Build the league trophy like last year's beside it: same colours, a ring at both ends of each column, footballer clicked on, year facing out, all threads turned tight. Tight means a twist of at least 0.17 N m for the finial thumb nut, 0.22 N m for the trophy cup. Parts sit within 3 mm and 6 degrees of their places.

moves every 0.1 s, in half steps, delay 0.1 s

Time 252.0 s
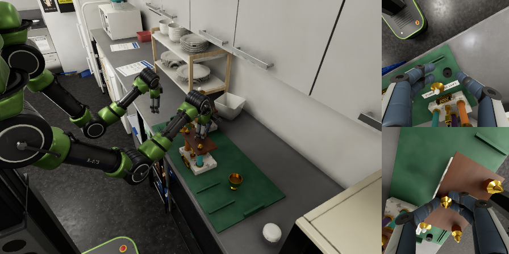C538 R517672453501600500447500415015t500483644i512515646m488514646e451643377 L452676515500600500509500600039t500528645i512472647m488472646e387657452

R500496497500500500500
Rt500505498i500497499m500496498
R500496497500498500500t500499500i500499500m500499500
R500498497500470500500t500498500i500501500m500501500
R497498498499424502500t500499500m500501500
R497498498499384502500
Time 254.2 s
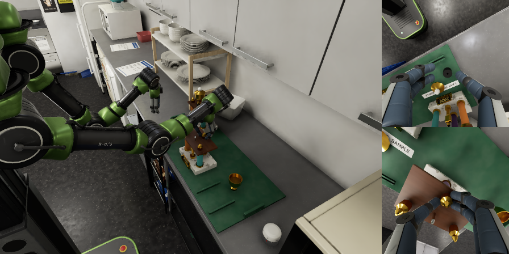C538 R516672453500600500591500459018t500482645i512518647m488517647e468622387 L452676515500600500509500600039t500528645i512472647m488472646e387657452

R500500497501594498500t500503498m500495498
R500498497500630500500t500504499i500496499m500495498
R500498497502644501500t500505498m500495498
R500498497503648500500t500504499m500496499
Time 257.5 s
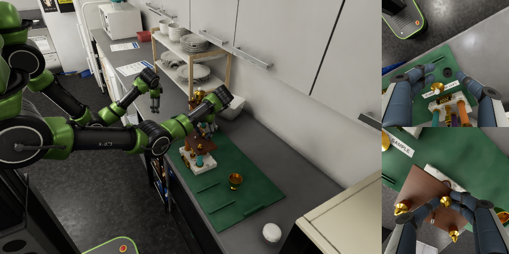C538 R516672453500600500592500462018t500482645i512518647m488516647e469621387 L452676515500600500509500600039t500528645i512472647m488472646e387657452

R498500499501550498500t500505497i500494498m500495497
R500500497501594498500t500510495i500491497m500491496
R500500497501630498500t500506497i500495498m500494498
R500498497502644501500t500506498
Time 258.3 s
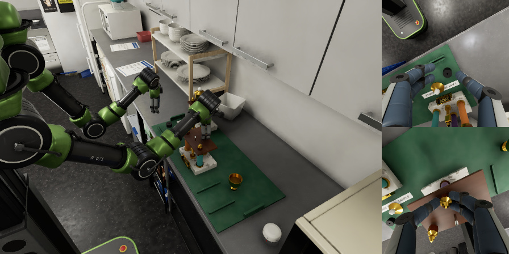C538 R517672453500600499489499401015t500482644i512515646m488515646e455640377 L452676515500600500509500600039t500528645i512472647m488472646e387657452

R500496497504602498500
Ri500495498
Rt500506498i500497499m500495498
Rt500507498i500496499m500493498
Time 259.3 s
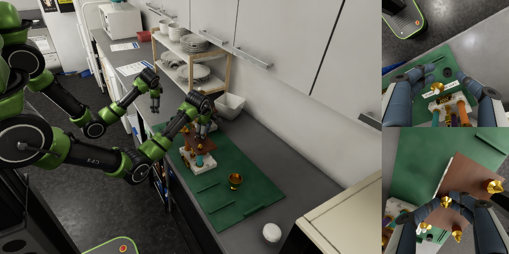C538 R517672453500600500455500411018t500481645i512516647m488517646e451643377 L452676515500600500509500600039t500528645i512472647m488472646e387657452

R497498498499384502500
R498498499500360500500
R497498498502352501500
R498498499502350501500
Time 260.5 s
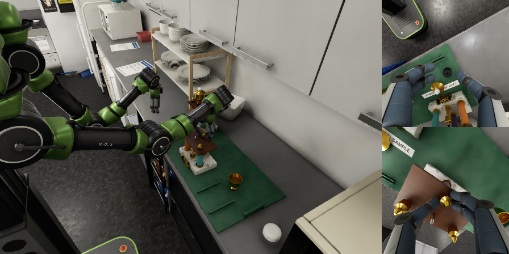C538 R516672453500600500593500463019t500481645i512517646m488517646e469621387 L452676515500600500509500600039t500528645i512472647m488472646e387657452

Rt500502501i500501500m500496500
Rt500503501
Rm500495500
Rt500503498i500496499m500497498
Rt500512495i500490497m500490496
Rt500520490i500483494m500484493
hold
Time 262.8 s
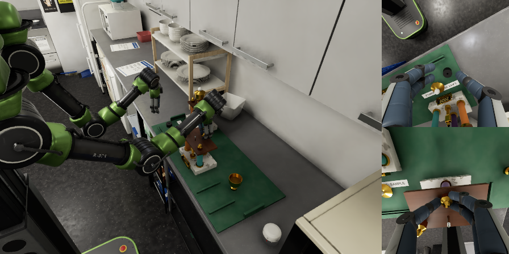C538 R516672453500600500545500410013t500484644i512514645m488514646e461634380 L452676515500600500509500600039t500528645i512472647m488472646e387657452

hold
R500496497500526500500
R500496497500548500500
R500496497503546500500
R500496497503528500500i500483493m500479490
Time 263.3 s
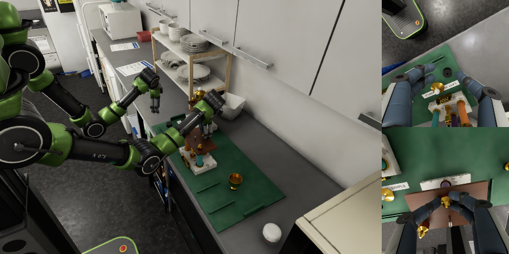C538 R516672453500600500528500404013t500484644i512514645m488514646e459637379 L452676515500600500509500600039t500528645i512472647m488472646e387657452

hold
R498498496500504500500
hold
hold
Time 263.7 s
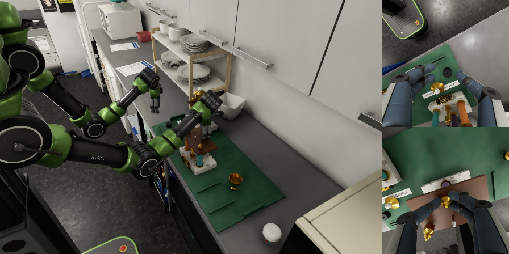C538 R516672453500600500524500403013t500484644i512514645m488514646e459637378 L452676515500600500509500600039t500528645i512472647m488472646e387657452

R500498497500526500500
R500496497500548500500
R500496497500546500500
R500496497503530500500
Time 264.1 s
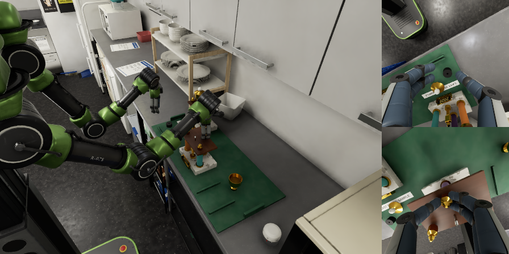C538 R516672453500600499506499400013t500484644i512514645m488514646e457639378 L452676515500600500509500600039t500528645i512472647m488472646e387657452

hold
hold
R497498498500502500500
hold
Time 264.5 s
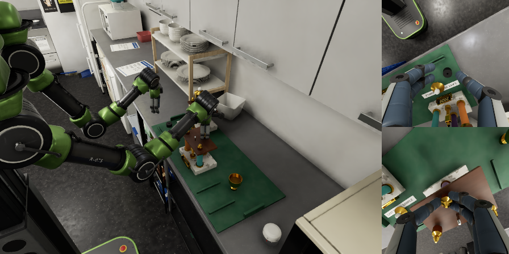C538 R517672453500600500501500400013t500484644i512514645m488515646e456640377 L453676515500600500509500600039t500528645i512472647m488472646e387657452

R498498496500514500500
R498498496500538500500
R500498497500548500500
R500496497500538500500i500484494
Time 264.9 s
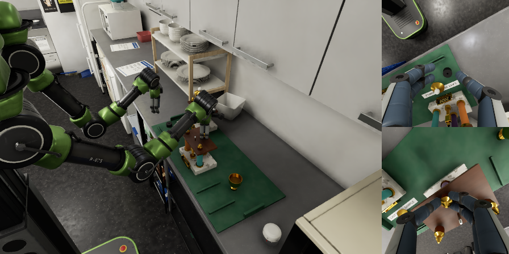C538 R517672453500600499486500401013t500484644i512514645m488514646e455641377 L453676515500600500509500600039t500528645i512472647m488472646e387657452

hold
hold
R497498498
hold
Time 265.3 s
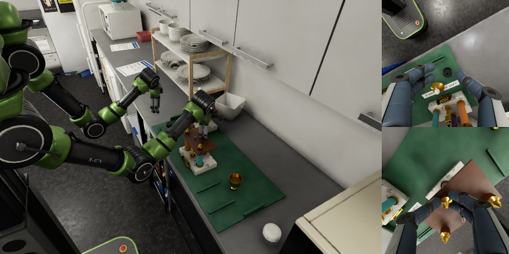C538 R517672453500600499478500402013t500484644i512513645m488515646e454641377 L453676515500600500509500600039t500528645i512472647m488472646e387657452

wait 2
R497498498502526501500i500485494m500477489
R497498498503548500500
R497498498503546500500
hold
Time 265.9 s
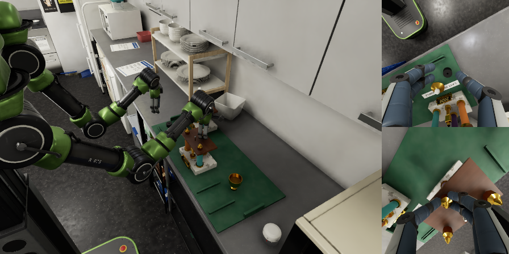C538 R517672453500600500464500407013t500484644i512512645m488516646e452642377 L453676515500600500509500600039t500528645i512472647m488472646e387657452

R496498499500512500500i500487495
hold
hold
hold
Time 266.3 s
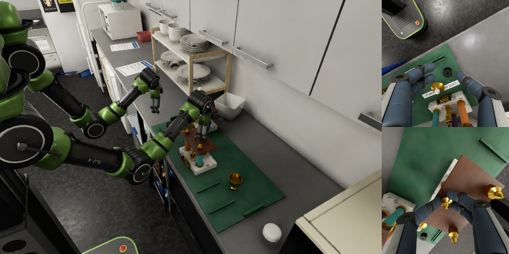C538 R517672453500600500457500410012t500484644i512511645m488516646e452642377 L453676515500600500509500600039t500528645i512472647m488472646e387657452

Rt500512495i500494498m500487495 Lt500496500i500505500m500505500
Rt500500501i500500501m500499500
Rt500498500i500502500m500501500 Lt500496500
Rt500497500i500503500m500502500 Lt500500501i500501500m500501500
Lt500493499i500506499m500505499
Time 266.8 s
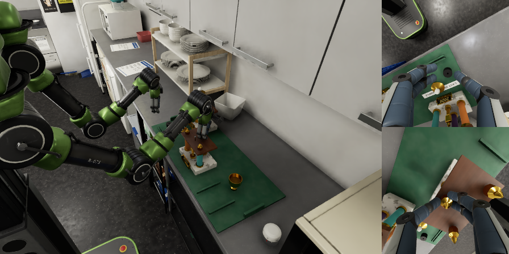C538 R517672453500600500457500410018t500481645i512514646m488518647e452642377 L453676515500600500509500600030t500525645i512477646m488477646e387657452

Rm500501500 Lt500498500i500502500m500502500
Ri500500499 Lt500493498i500506499m500505499
Rt500501500 Lt500501501i500499501m500500501
R498492499 L502494494
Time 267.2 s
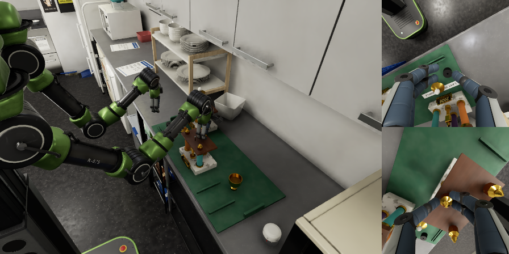C538 R517672453500600500457500410020t500481644i512516646m488519647e452642377 L452676515500600500509500600022t500520644i512481646m488481646e387657452

R497480498 L506488487t500503501m500498501
R497464493500492500500i500498499 L519478472i500499500m500499500
R495450487500476500500 L535470449500502500500
R492448470500454500500i500501500m500501500 L553466427
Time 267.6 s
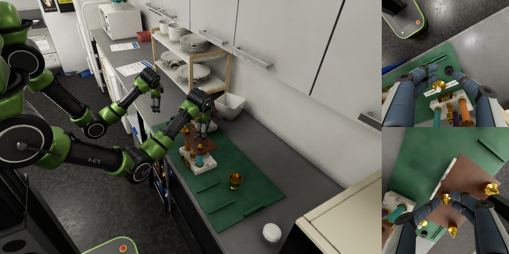C538 R516667453500600500463500407018t500481644i512515645m488519647e453642378 L456673510500600500509500600026t500522645i512479647m488479647e389656451

R485454451500432500500t500498500i500504501 L570464407
R481466433500416500500t500498501 L579464397500502500500
R479474422500408500500t500498501i500504502m500501500 L584466390
R477482421499406502500t500498501 L585468389500504500500
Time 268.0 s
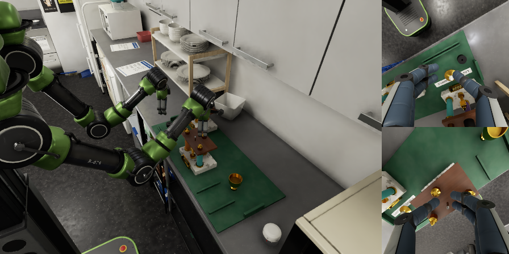C538 R514661444501600500502500400023t500480645i512519646m488520647e455642374 L468668496500600500510500599026t500522645i512479647m488479647e397654448

R478490426499408502500 L584472390
R482498441499420502500 L584472390
R487508462499440502500 L583476392500502497500
R492510480499462502500 L583478392500504497500
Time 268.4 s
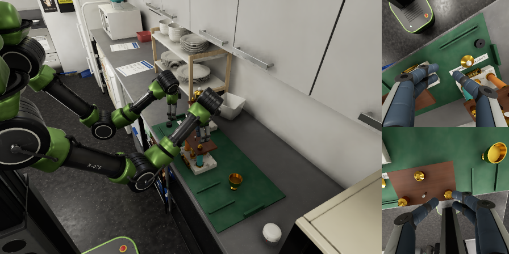C538 R511661433501600500550500413025t500479646i512520647m488520647e457643370 L484663476500600500512500599026t500522645i512479647m488479647e407650443

L580482395
R496502495 L570488410
L550496432500502500500
L530500457
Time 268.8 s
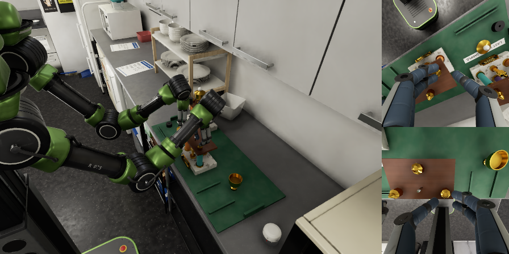C538 R511662432500600500554500416025t500479646i512520647m488520647e458643370 L495662462500600500513500599026t500522645i512479647m488479647e415645437

hold
hold
hold
hold
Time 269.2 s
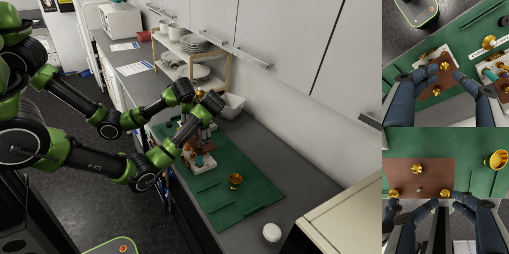C538 R511662432500600500554500416025t500479646i512520647m488520647e458643370 L497662460500600500514500599026t500522645i512479647m488479647e417644436

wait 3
R497498500
hold
hold
R496526502500494500500 L497528500500494500500t500499500i500501500m500501500
R496552502502486501500 L496552499500486500500
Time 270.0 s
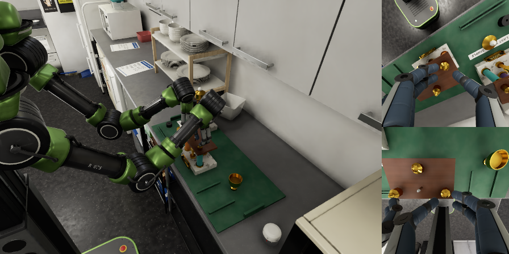C538 R511662433500600500554500416025t500479646i512520647m488520647e458643370 L497662460500600500514500599026t500522645i512479647m488479647e416644436

R496560502502472501500 L494562501500474500500
R497548500502462501500 L497548500500464500500
R497528500501468498500 L497528500500470500500
L497512500500482500500
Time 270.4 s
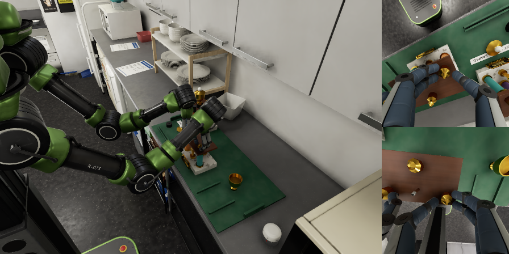C538 R511671433500600500568501427025t500479646i512520647m488520647e458643370 L497672460500600500497500600025t500522645i512480647m488480647e416645436

hold
hold
hold
hold
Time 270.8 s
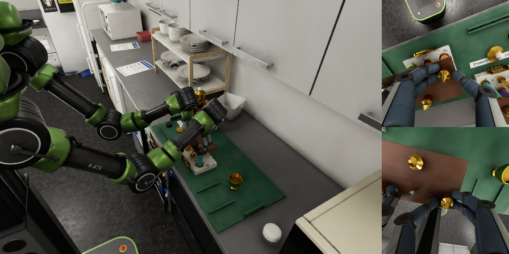C538 R511672433500600501571500429025t500479646i512520647m488520647e457643370 L496672460500600500494500600025t500522645i512480647m488480647e416644436

R497498498500502500500t500505500i500494500m500494500 L498498499500502500500t500495500i500505500m500505500
R498498496499504502500 L498496499500504500500
Rt500505500i500494500m500494500 Lt500495500i500505500m500505500
R497498498500510500500t500505500i500499500m500500499 L497498498500510500500t500495500i500505500m500505500
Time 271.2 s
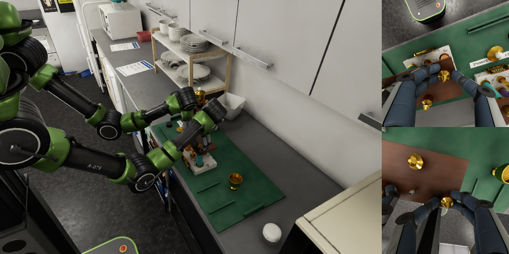C538 R511672433500600500569500428017t500482646i512516647m488517647e457643370 L497672460500600500495500600017t500518646i512483647m488483647e416644436

R497498498500548500500t500504499i500497499m500497499 L497498498498546499500t500497499i500502499m500502499
R498498499498590499500t500508496i500494497m500493497 L498498499498590499500t500493497i500505498m500505498
R498498499500624500500t500511495i500490496m500489497 L498498499501624498500t500489495i500508497m500507497
R498496499501638498500t500512495m500491497 L500498497501638498500t500488495i500509497m500508497
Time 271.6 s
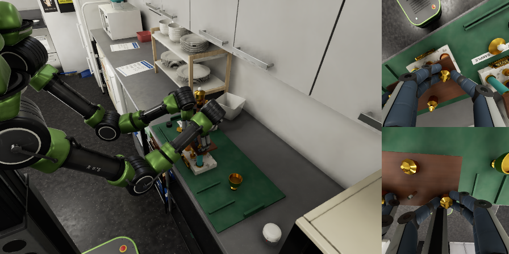C538 R511672433500600499545499411015t500483645i512515647m488515646e453647367 L497672460499600499525501597015t500516645i512485647m488484647e411648436

R498496496501644498500 L498496496501642498500i500509497m500509497
R498494499501636498500 L498496496500636497500
R498494499502598497500 L497496498501598496500
R497494498502554497500
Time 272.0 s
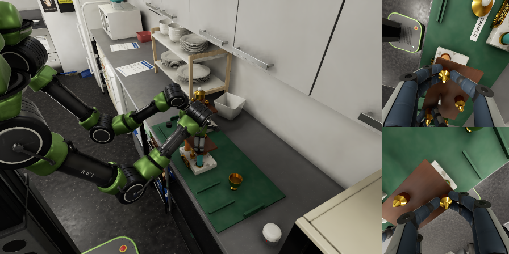C538 R511672433499600499468499405013t500484645i512514646m488514646e445652364 L497672460499600499586502550013t500516645i512486646m488485646e404652439

R497494498
hold
hold
hold
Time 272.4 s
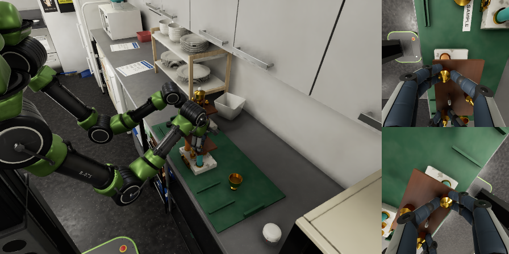C538 R511672433500600500454500411013t500484645i512514646m488514646e444652364 L497672460500600500593500537013t500516645i512486646m488485646e403652439

hold
hold
L494494498
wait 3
R497494498500498500500t500506498i500496499m500496499 Lt500494498i500504499m500504499
R497494498500488500500t500500499i500499500m500499500 L496494499500490500500t500499500i500500501m500500501
R497496498500450500500t500498500i500501500m500501500 L494494498500452500500t500501500i500498500m500498500
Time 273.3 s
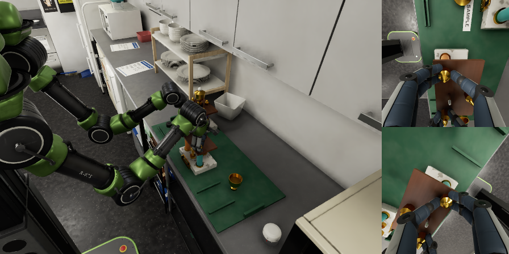C538 R511672433500600500456500410015t500483645i512515647m488515647e444652364 L497672460500600500592500538015t500517646i512486647m488485647e403653439

R494496498500408500500t500498500i500503500m500503500 L496494499500408500500t500502500i500497500m500497500
R496496499500376500500t500498500 L496496499500376500500
R497498498502362501500 L497498500502362501500t500500499
R498498499502358501500 L497500500502358501500
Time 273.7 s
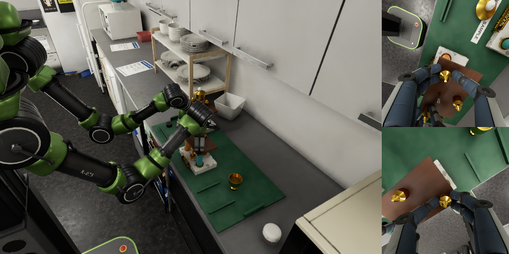C538 R510672432500600499514499401021t500480645i512518647m488517647e450649365 L496672460500600499555501584021t500520646i512483647m488482647e408650437

R498498499502364501500 L500498500503364500500
R497496500502402501500 L500496500503402500500
R497496500502446501500t500501500i500501500m500501500 L497496500503446500500
Li500498500m500499500
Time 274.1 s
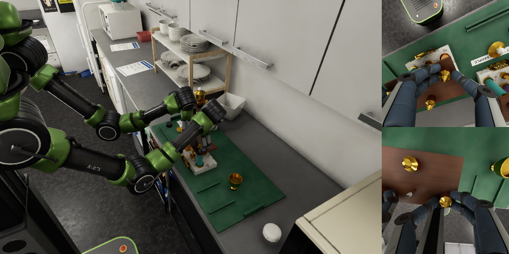C538 R511672432500600500569500428021t500479645i512518647m488518647e457643369 L497672460500600500496500600020t500520645i512483647m488482647e415645436

R496498499m500501500
Ri500501500m500501500
hold
Rt500499500
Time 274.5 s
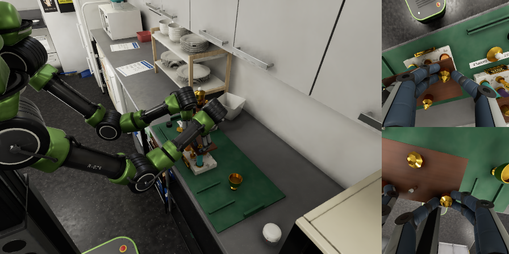C538 R510672432500600500571500429021t500480645i512519647m488519647e458643370 L496671460500600500494500600022t500520645i512481647m488481647e416645436

hold
R500500500 L502500501
L500500500
hold
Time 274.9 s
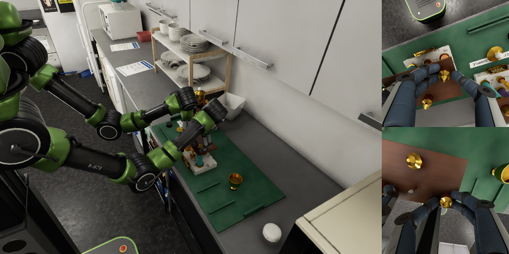C538 R511672433500600500571500429022t500479645i512519647m488519647e458643370 L497672460500600500494500600022t500520645i512481647m488481647e416644436

hold
R497498500500502500500t500503500i500496500m500496500 L498500499500502500500t500498501i500504500m500504500
R497498500500504500500t500505500i500494500m500495500 L498500499500504500500t500496501i500506500m500505500
Rm500494500 Lt500496500m500505500
R496498499500510500500t500499500i500497500m500497500 L497498500500510500500t500499500i500502500m500501500
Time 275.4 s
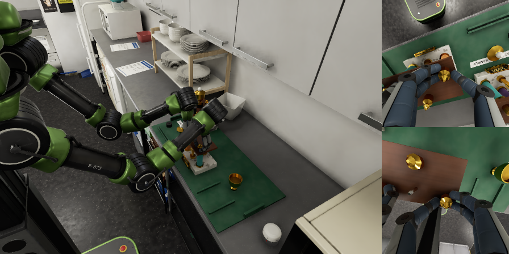C538 R511672433500600500569500428017t500482646i512516647m488516647e458643370 L497672460500600500495500600017t500518646i512484647m488484647e416645436

R496500499500548500500t500504498i500496498m500496498 L497498500498546499500t500495498i500504498m500504498
R498500499500590500500t500509496i500493497m500493497 L497500500498590499500t500490496i500508497m500507497
R497498500500624500500t500513495i500491496m500491496 L497500500500624500500t500487495i500510496m500509497
R497498500501638498500 L498498499501638498500i500510496
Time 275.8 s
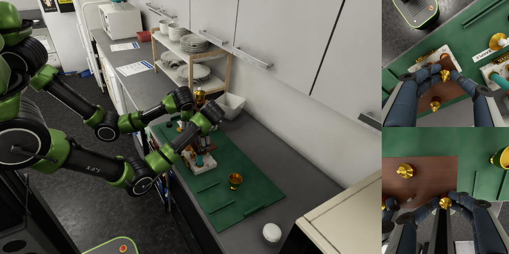C538 R511672433499600499535499406015t500482645i512514646m488515647e453647367 L497672460499600499535501594014t500516645i512484647m488486646e411648436

R498496499501642498500 L498496499501642498500i500510496
R498496499501636498500 L498496499501636496500
R498496499502598497500 L498496499501598496500
R497496500
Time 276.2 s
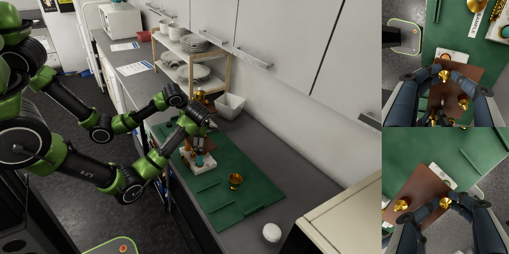C538 R511672433499600500458500409015t500483645i512514646m488515646e445652364 L497672460500600500591500541013t500516645i512485646m488486646e404652439

hold
hold
hold
R497496500500500500500
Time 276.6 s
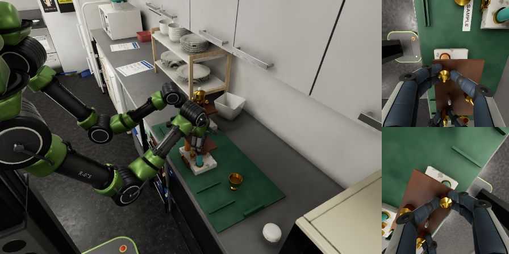C538 R511672433500600500454500411015t500483645i512514646m488515646e444652364 L497672460500600500593500537013t500516645i512485646m488486646e403652439

hold
hold
hold
R496494499 L496494499
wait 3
R496494499500498500500t500506498i500496499m500495498 L496494499500498500500t500494498i500505499m500504499
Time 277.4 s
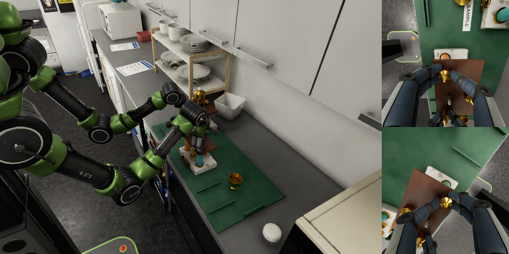C538 R511672433500600500454500411015t500483645i512514646m488515646e444652364 L497672460500600500593500537013t500516645i512485646m488486647e403652439

R496494499500488500500t500501500i500499500m500499500 L496494499500490500500t500499500i500501500m500501500
R494494498500450500500t500498500i500501500m500502500 L496494499500452500500t500501500i500498500m500498500
R493496500500408500500t500498500i500502500m500502500 L494496501500408500500t500503500i500497500m500497500
R494496498500376500500i500501499 L494496501500376500500
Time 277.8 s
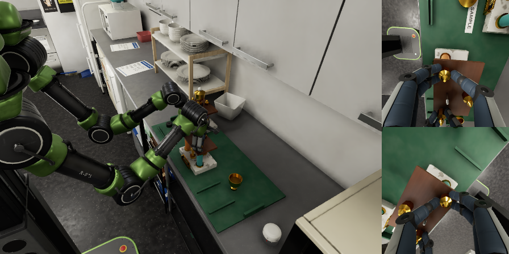C538 R510672433500600499485499401020t500480645i512517647m488517647e446651364 L496672460500600499577501564019t500519646i512483647m488483647e404652438

R496498499500362500500 L496498499502362501500
R498498499502358501500 L497500500502358501500t500500499
R499498502502364501500 L500498500502364501500
R499498502502402501500 L499498502503402500500
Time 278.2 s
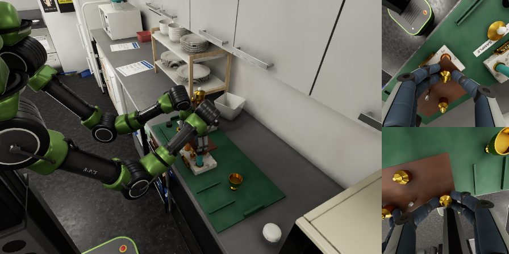C538 R510672432500600499552499415020t500480645i512518646m488518647e455645368 L496672460500600499517501599021t500520645i512482647m488482647e413647436

L497496500503446500500m500499500
R496496499502482501500t500501500
hold
hold
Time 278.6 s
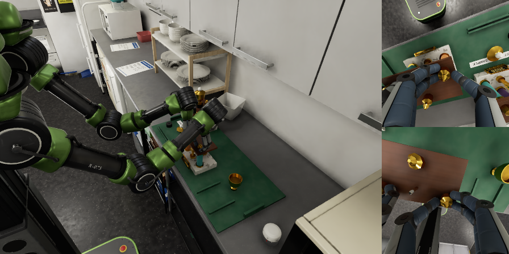C538 R510671433500600500570500429020t500481645i512518646m488518647e457643370 L496672460500600500493500600021t500520645i512482647m488481647e416645436

hold
hold
hold
Ri500498500 L500500500
